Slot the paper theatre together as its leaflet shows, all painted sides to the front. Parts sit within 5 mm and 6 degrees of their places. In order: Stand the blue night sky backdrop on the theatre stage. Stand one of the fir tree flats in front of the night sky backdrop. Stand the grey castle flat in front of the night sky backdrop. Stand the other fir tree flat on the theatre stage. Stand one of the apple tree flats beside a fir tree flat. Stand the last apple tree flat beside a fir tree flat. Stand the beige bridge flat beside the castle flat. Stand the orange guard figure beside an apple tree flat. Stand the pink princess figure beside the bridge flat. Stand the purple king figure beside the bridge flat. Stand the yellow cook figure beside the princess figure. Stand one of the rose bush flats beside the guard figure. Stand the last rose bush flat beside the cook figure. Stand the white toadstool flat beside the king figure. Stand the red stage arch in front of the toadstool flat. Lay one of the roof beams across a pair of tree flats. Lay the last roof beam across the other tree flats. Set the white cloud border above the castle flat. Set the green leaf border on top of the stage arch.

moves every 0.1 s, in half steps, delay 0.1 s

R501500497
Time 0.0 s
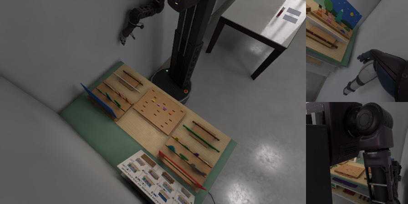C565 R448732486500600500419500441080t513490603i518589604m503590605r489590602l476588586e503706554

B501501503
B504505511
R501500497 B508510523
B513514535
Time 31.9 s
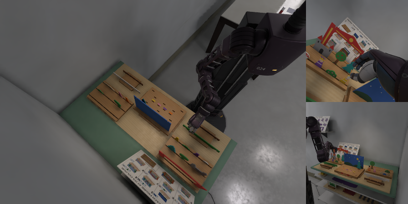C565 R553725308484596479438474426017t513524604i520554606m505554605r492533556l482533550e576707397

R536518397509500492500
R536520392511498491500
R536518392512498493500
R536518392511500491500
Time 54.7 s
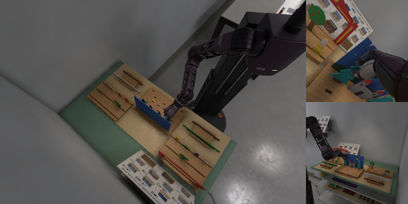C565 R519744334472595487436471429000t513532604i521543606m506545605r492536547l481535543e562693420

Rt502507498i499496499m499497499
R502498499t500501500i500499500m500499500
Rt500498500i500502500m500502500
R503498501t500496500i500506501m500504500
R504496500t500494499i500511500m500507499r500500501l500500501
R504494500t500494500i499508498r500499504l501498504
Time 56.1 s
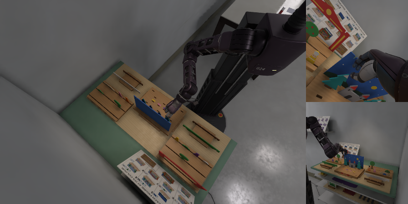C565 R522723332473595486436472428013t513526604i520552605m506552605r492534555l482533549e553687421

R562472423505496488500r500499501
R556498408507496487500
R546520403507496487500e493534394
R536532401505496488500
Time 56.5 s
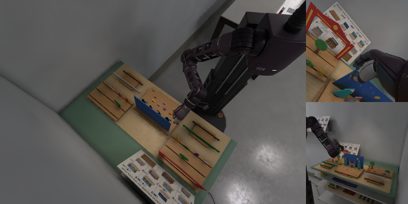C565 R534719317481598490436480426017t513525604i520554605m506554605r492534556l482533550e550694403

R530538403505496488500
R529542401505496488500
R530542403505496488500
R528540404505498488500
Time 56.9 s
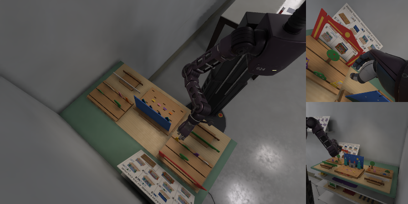C565 R540727297489599494436488424017t513524604i520554605m506554605r492534556l482533550e554699383

R522538409503498489500
R511536422502498492500
R501532442
R493524460499498498500
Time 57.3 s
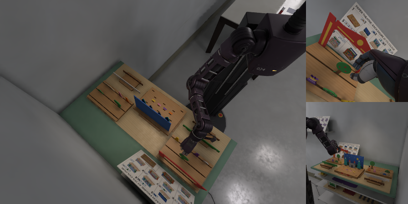C565 R543734280496600497437495423017t513524604i520554605m506554605r492534556l482533550e558699367

R493514479
R496506493
hold
hold
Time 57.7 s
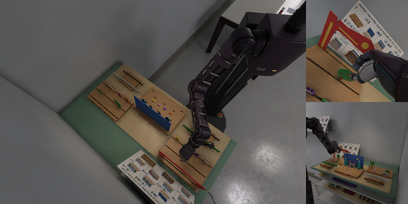C565 R542737276496600496437495422017t513524604i520554605m506554605r492534556l482533550e559699364

R503500501
R503502501
R503514501
R503526501
R503536501
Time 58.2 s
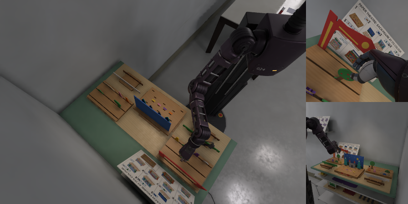C565 R542739276496600496437495422017t513524604i520554605m506554605r492534556l482533550e560699364

R501538502t500504500i500495500m500495500
R501532502
R501522502t500504500i500495500m500494500
R503510501t500504500i500495500m500494500
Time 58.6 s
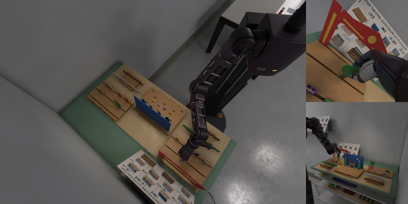C565 R542746276496600496437495422010t513528604i520550605m506550606r492534556l482533550e561700364

Ri500495500m500494500
Rt500504500i500495500m499494500
Rt500504500i500495499
Rt500503499i500498499m499498498r500500499
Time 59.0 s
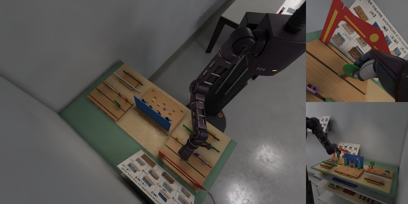C565 R542747276496600496437495422002t513530605i520545606m505544606r492534556l482533550e561700364

Rt501508497i499498498m500496497r500500498l500501498
Rt501512495i498496498m500495496r500500497l501500498
Rl501500498
Ri499495498m499494497r500500498l501500498
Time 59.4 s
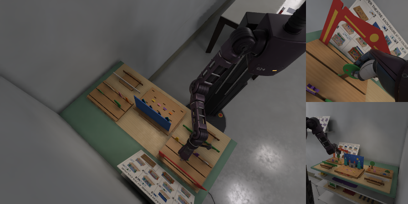C565 R542747276496600496437495422000t513532604i519544605m506544605r492534554l482533548e561700364

Rr500500498l500500498
Rr500500498l500500498
R501488502
R501468502r500500498l500500498
R504452519
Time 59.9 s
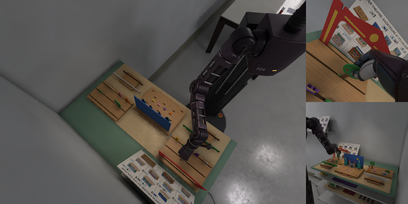C565 R541745276496600496437494422000t513532604i520544605m505544605r492533551l482533546e561700365

R507444549e472498548
R509448580498500501500r500501498l500501499
R509454601
R505464610498500501500
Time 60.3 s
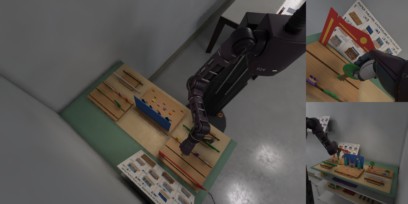C565 R542735287496600495437493422000t513532604i520544605m505544605r492534549l482533544e556700378

R498476614499500503500
R488488613498500504500r499501499l500501499
R479498613
R473506612498500501500
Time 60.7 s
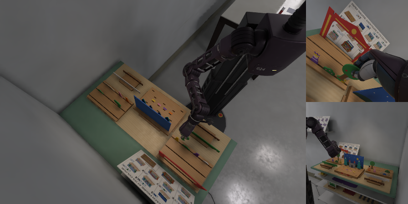C565 R541731309494600493437491423000t513532604i520544605m505544605r492535548l482534543e552696401

R469512612e494448616
R468516601499500503500e499446604
R467518592499500503500e506448591
R468520573499502503500e511460568
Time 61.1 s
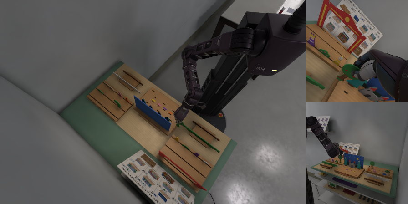C565 R534733331493599492438489423000t513532604i520544605m505544605r491535547l482535543e552686423

R472522552498502501500
R475522528
R479522507
R485518494501500502500
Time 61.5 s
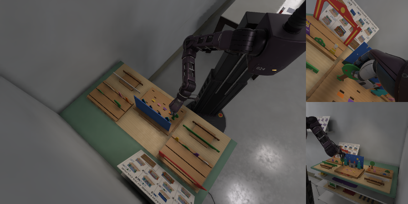C565 R528737341493599490437488423000t513532604i520544605m505544605r491535547l482535543e553682428

hold
hold
hold
Rt500510496r500501499
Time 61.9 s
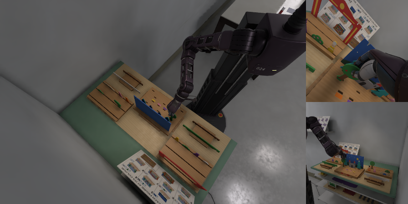C565 R527739340492599491437488423000t513532604i520544605m505544605r491535547l482535543e553683428

hold
R501500497
hold
R502500496
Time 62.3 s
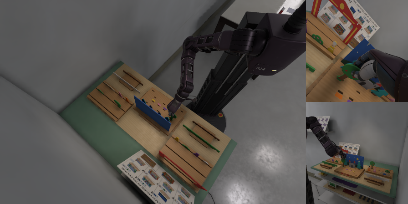C565 R527739340492599491437488423000t513532604i520544605m505543605r491536547l482535543e553683428

hold
hold
hold
R497502495501498502500
R494504490502494503500
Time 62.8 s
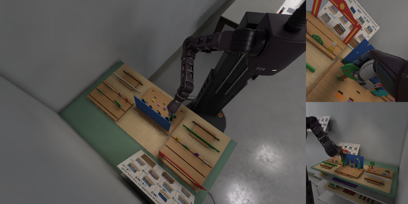C565 R527739340492599491438488423000t513532604i520544605m505543605r491536547l482535543e553683427

hold
R500500496501498502500
hold
hold
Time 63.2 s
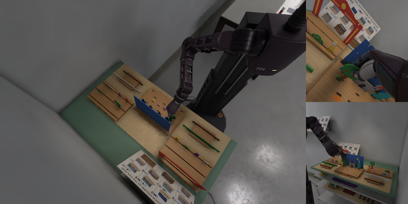C565 R526740339491599492440488421000t513532604i520544605m505543605r491536547l482535543e552683426

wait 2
R501500497
R501502497
hold
R503506498
